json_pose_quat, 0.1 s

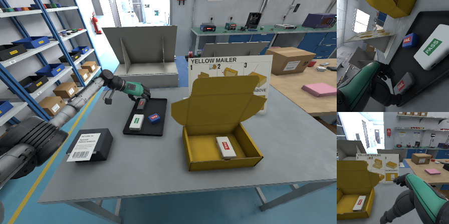R 361 -415 261, 25 56 -79, 97 -20 16, 96, tips 15 -12 123, 21 106 124, 4 106 125, -13 107 122, -28 104 102. L 698 227 50, 46 -4 -89, -5 100 -7, 55, tips 15 -11 124, 21 -81 125, 4 -81 126, -13 -82 122, -27 -82 109. Base. Head 6 35. Camera 146 9 475, 73 8 -67, 10 -99 -1
{"right": {"position": [0.361, -0.415, 0.261], "rotation": [0.137, -0.717, -0.617, -0.292], "gripper": 0.096, "thumb": [0.015, -0.012, 0.123], "index": [0.021, 0.106, 0.124], "middle": [0.004, 0.106, 0.125], "ring": [-0.013, 0.107, 0.122], "little": [-0.028, 0.104, 0.102]}, "left": {"position": [0.698, 0.227, 0.050], "rotation": [0.236, -0.033, 0.971, -0.029], "gripper": 0.055, "thumb": [0.015, -0.011, 0.124], "index": [0.021, -0.081, 0.125], "middle": [0.004, -0.081, 0.126], "ring": [-0.013, -0.082, 0.122], "little": [-0.027, -0.082, 0.109]}, "base": [0.000, 0.000, 0.000], "head": [0.102, 0.608]}

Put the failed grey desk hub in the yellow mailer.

{"left": {"position": [0.704, 0.226, 0.033], "rotation": [0.237, -0.036, 0.970, -0.028], "gripper": 0.048, "thumb": [0.015, -0.015, 0.124], "index": [0.021, -0.079, 0.125], "middle": [0.004, -0.077, 0.126], "ring": [-0.013, -0.078, 0.122], "little": [-0.027, -0.081, 0.109]}, "head": [0.104, 0.608]}
